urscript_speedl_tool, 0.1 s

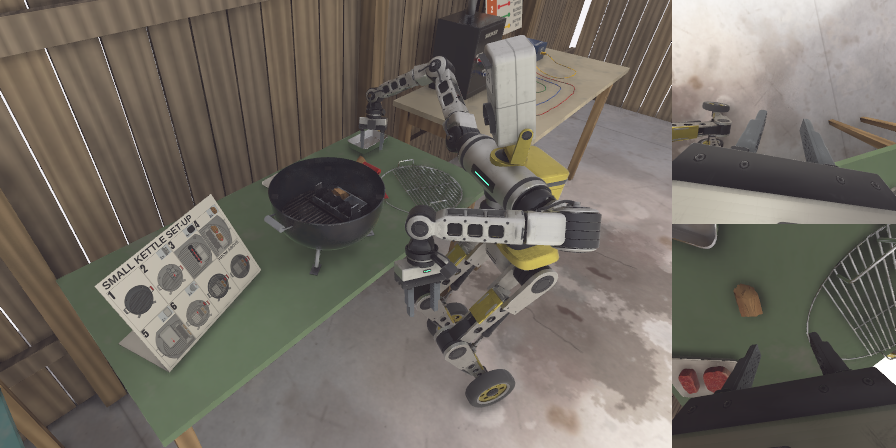R 150 913 1601, -4 95 -30, 96 -4 -27, 69. L 194 764 617, 9 95 -29, -96 0 -29, 47. Base. Camera 1773, 0 64 77, 100 0 0

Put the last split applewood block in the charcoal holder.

speedl(in_tool([0.074, -0.126, 0.043, 0.21, 0.08, 0.36]), a=5) # right
rq_move(96) # right
speedl(in_tool([0.000, 0.000, 0.000, 0.00, 0.00, 0.00]), a=5) # left
rq_move(145) # left
set_base([0.000, 0.000, 0.00])
